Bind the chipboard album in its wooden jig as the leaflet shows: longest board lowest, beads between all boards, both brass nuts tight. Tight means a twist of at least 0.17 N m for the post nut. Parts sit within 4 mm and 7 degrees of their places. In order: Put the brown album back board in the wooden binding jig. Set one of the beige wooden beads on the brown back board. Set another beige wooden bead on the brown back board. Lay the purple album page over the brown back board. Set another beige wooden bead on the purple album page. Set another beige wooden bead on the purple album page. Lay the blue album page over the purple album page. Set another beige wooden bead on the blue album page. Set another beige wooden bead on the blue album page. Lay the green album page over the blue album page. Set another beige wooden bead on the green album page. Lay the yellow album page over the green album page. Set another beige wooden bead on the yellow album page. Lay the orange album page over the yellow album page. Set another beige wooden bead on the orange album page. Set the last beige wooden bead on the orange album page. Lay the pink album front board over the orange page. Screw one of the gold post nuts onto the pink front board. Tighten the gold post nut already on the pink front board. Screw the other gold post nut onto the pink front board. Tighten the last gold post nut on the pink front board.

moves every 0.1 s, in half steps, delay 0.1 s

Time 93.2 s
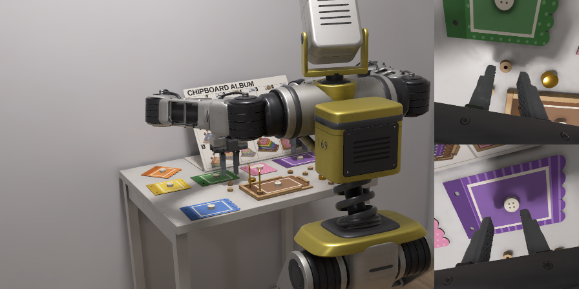C517 R563659735500600499589500545036e614588687 L502660682500600500595500533029e459591626

hold
hold
hold
hold
L500516498
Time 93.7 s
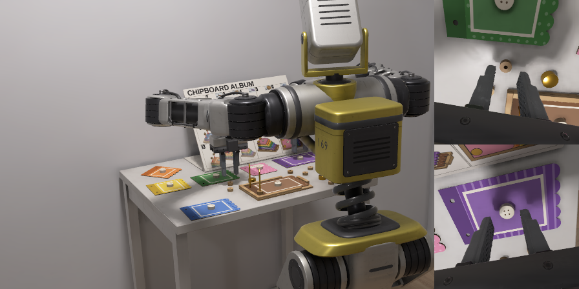C517 R564660737500600500589500545036e613589686 L502660682500600500595500533029e459592626

L500532498
L498536498
L498528500
L500516500
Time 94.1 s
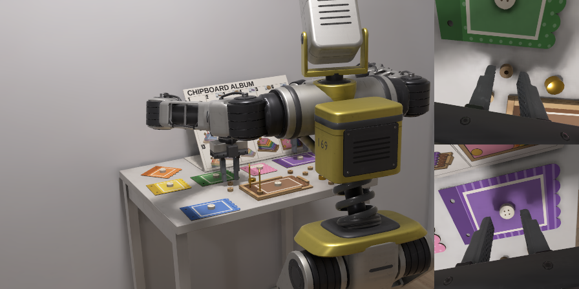C517 R564660737500600500589500545036e613589686 L502665682500600500595500533029e460594626

hold
hold
L500500500502500500480
hold
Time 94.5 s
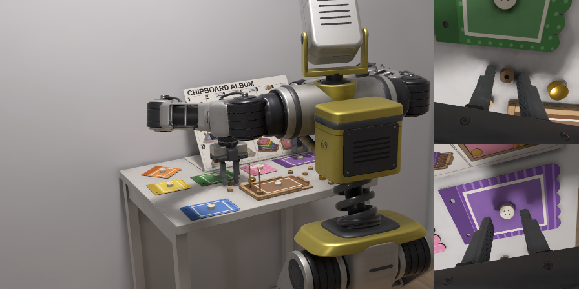C517 R564660737500600500589500545036e613589686 L502667682500600500595500533029e460595626

hold
hold
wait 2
L500488500e500488502
L502470500
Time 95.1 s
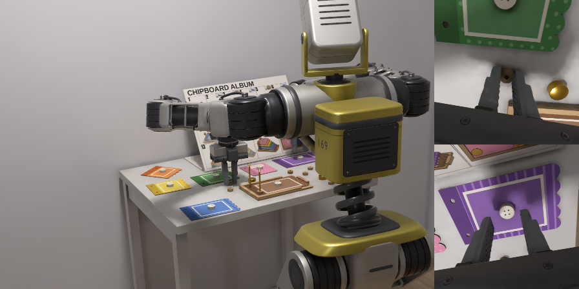C517 R564660737500600500589500545036e613589686 L502667682500600500595500533016e460595626

L508448495500498500500
L515432486498496500500
L528426477498492498500
L539430468500490500500
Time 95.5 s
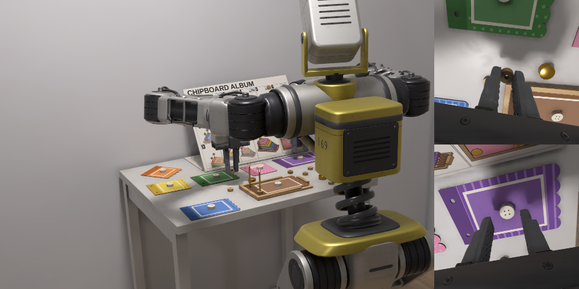C517 R564660737500600500589500545036e613589686 L504655680500600500594500535016e459589625

L546434463500488500500
L548442463498488500500
R500500502 L539458470498490500500
L528474479500492500500
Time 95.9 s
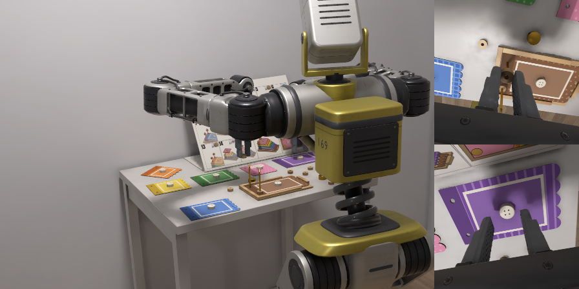C517 R564660737500600500589500545036e613589686 L514641672500600500590500543016e459583625

L515488488500496498500
hold
hold
hold
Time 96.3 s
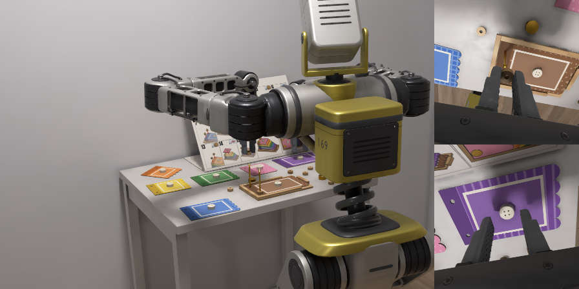C517 R564660737500600500589500545036e613589686 L517639670501600500589499545016e460581626

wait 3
R500516498 L500516496
R500532498500502500500 L501530492
R500536498 L501530494
R502528500 L500524498e502502502
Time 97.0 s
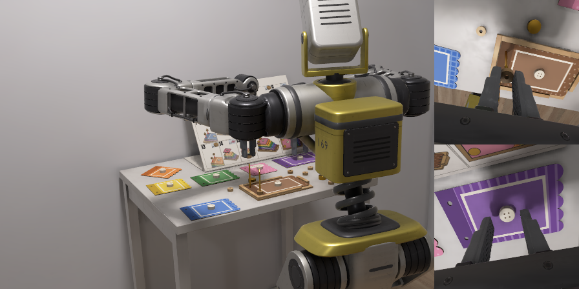C517 R564663737500600500589500545036e612591686 L517642669501600500589500545016e459583626

R500516500 L500524500e502502502
R500506500500500500464e494496501 L500526502e500512502
Re496492500 L500544500
L500562500
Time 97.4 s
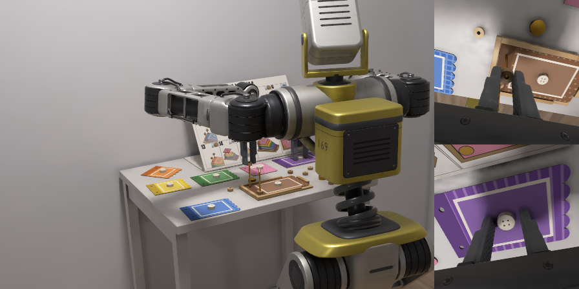C517 R564667737500600500590500544021e611593686 L517648669501600500589500545016e459585626

L500570500
L500564500
L500546500
L500524500
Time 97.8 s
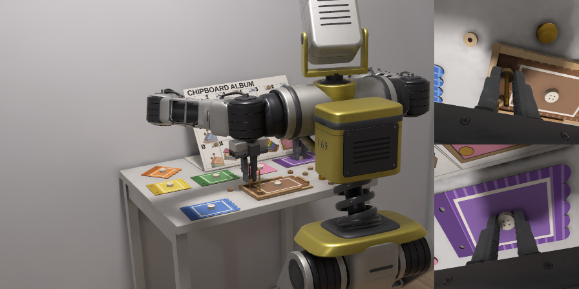C517 R564667737500600500590500544021e611593686 L517662669501600500589500545017e460592627

L500508500
hold
hold
L500500500500500500515
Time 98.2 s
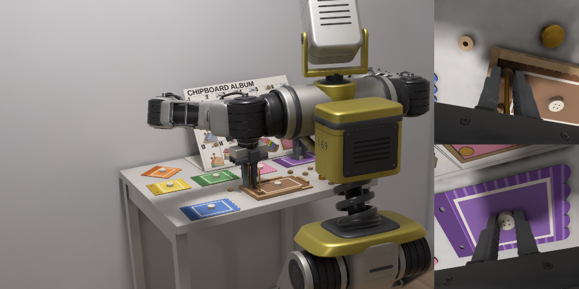C517 R564667737500600500590500544021e611593686 L517665669501600500589499545017e460594627

L500500500500500500512
hold
hold
R500490498 L500490500
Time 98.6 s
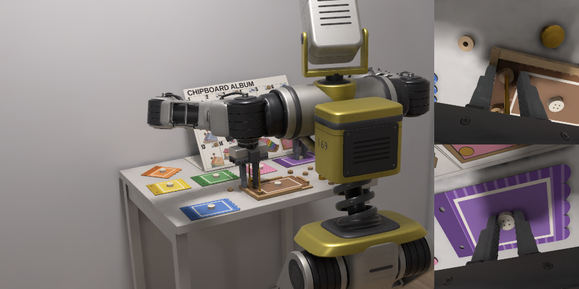C517 R564667737500600500590500544021e611593686 L517665669501600500589499545029e460594627

R498472496 L500476500
R494448483 L500450500
R490428461 L500424500
R486418443 L496416498500496502500
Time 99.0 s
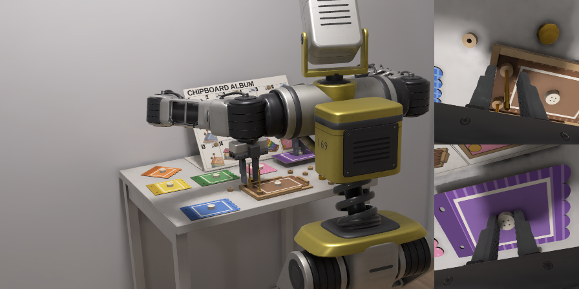C517 R563661735500600500590500545021e614588687 L517659669501600500589499545029e460591626

R482422427 L487426495500492502500
R477440416 L465448494498480500500e479468474
R474460406 L436476489498462498500
R473478398 L418502485500450500500
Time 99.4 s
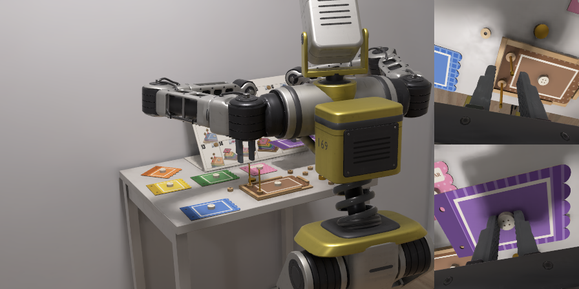C517 R559645720500600501590500545021e622577686 L513644668500600500585500552029e457583623

R473492394 L410522481500446500500
R471500395e492480497 L410540483500446500500
R471502395e479478496 L414556485500450500500
R471500395e476484497 L430556487500458500500
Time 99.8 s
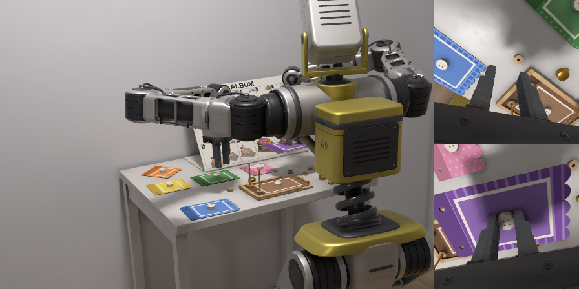C517 R553642697500600501590500544021e623572685 L494648664500600500558500581029e448585609

R473500396e470490497 L449542489500468502500
R477500412e470490497 L469524493500482502500
R483500437 L488510497
R490500465 L496502500500498500500
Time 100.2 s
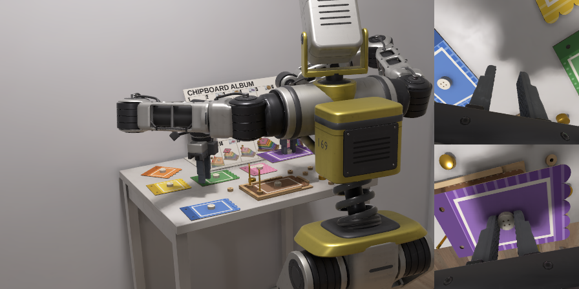C517 R548642675500600500590500544021e617568684 L482657662500600500536500593029e445589602

R497500486
hold
hold
hold
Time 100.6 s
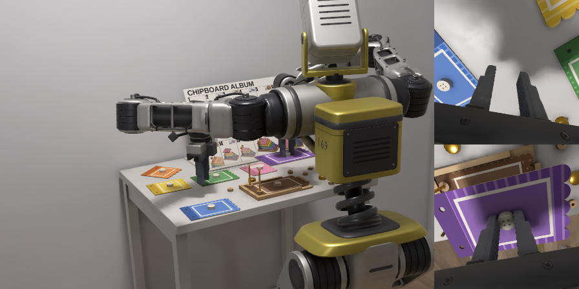C517 R546642671500600500590500544021e615568684 L482657662500600500535500594029e445589601

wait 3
R492502499
R480504500
R470506499
R464506500
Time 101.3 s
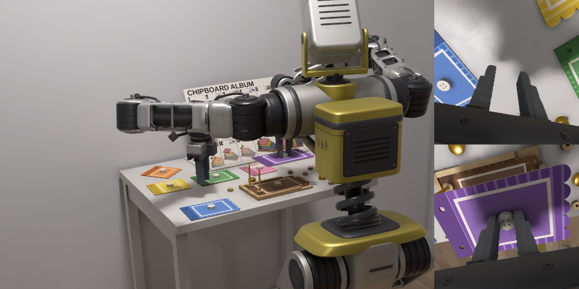C517 R544643671500600500590500544021e612568684 L482657662500600500536500593029e445589601

R468506499
R476506499
R488506499
R496510500
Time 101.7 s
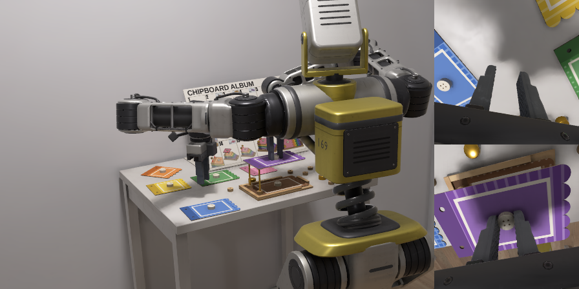C517 R537644670500600500590500544021e606570683 L482657662500600500536500593029e445589601

R500514500
R500514500
R500508500
hold
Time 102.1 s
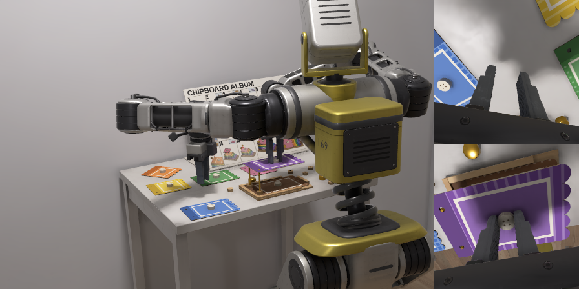C517 R537647670500600500590500545021e605572684 L482657662500600500536500593029e445589601

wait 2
R502504498
R502518498
R500534500
R500540500
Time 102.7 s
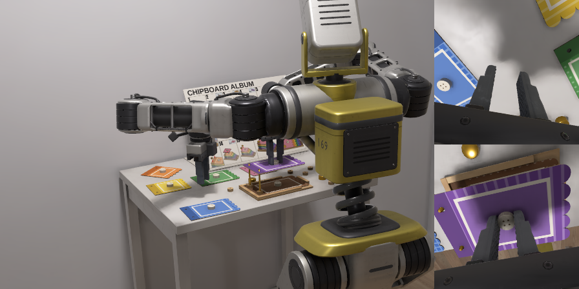C517 R537649670500600500590500544021e605573684 L482657662500600500536500593029e445589601

R500542500
R500542500
R500540502
R500530500
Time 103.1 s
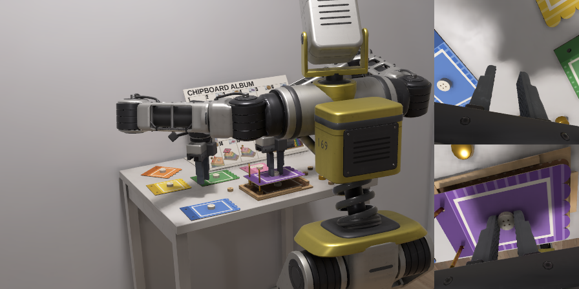C517 R537658670500600500590500544021e603578684 L482657662500600500536500593029e445589601

R500520500
hold
hold
hold
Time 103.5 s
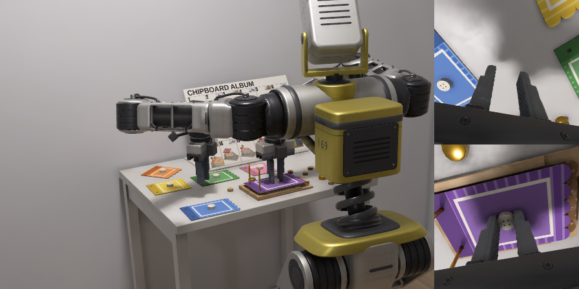C517 R537663670500600500590500544021e602581684 L482657662500600500536500593029e445589601

R500500500500500500515
R500500500500500500512
hold
hold
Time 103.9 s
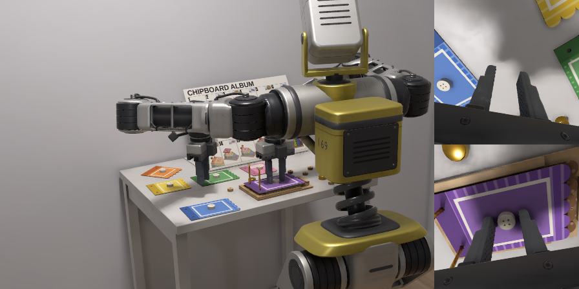C517 R537663670500600500590500544033e602581684 L482657662500600500536500593029e445589601

R500494500e498488498
R502484500
R519482504
R543490509500502500500
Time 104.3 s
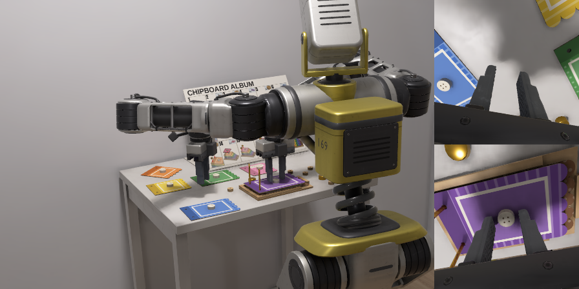C517 R538661670500600500590500545033e603579684 L482657662500600500536500593029e445589601

R568496515500506500500 L510502503
R586500519500506500500 L527504509
R597500522500506500497 L552508519
R601500523500506498500 L577512526
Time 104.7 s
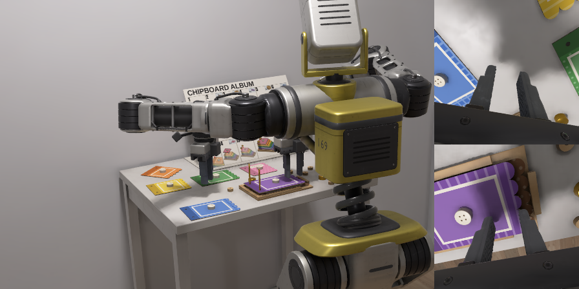C517 R554660674500600500591500541033e616576686 L486658663500600500535500593029e445589604

R601500523500508498500 L581512526
R601500523500508500500e596492478 L563508521
R599500522500506500500 L536504512
R595500520500506498500 L515502504
